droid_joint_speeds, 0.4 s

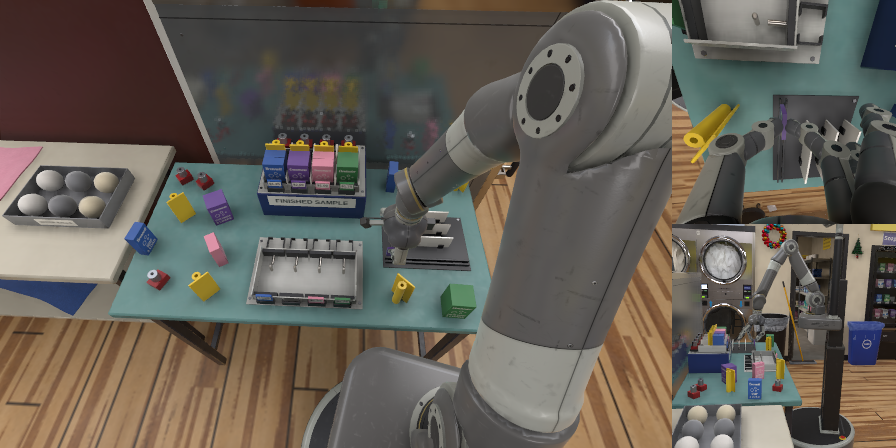R joints -11 24 9 130 -18 23 12, 465 137 956, 10 2 -99, 97 21 10, 0, tips 0 -13 176, 30 105 172, 0 11 178, -30 103 172. Torso joints 847. Base. Head 15 56. Camera 9 175 1704, 54 15 -83, 27 -96 0

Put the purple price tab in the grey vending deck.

[-0.56, -0.15, -0.05, 0.13, -0.03, 0.03, 0.53, 1.00, 0.000, 0.000, 0.000, 0.000, -0.005, 0.003, 0.000, 0.000, 0.000, 0.000, -0.011, 0.003, 0.000, 0.000, 0.000, 0.000, 0.00, 0.00]
